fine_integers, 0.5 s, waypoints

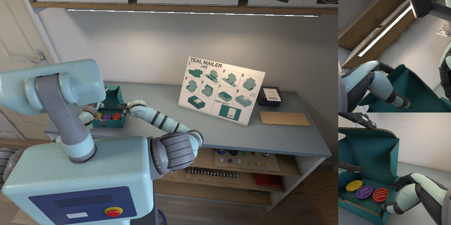R 495 -10 76, 10 64 -76, 98 -19 -4, 42, tips 17 13 104, 19 67 105, 4 70 105. L 517 57 176, 79 -29 -53, -50 17 -85, 81, tips 13 4 104, 17 -89 104, 3 -90 105. Base. Camera -270 -193 820, 70 -7 -71, -11 -99 -1
49507,-1012,7571,-20008,-16284,-7018,4236,1699,1336,10422,1902,6651,10485,362,7012,10474,51673,5719,17625,-13613,19206,-10693,8060,1303,362,10440,1716,-8903,10421,311,-9019,10544,0,0,0

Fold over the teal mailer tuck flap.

49581,-958,6990,-20057,-16280,-6884,4781,1311,981,10471,1819,6974,10579,363,7033,10477,53800,4778,22835,-15435,21840,-7490,5595,1311,-1639,10452,1786,-8101,10662,300,-8514,10546,-2,7,1
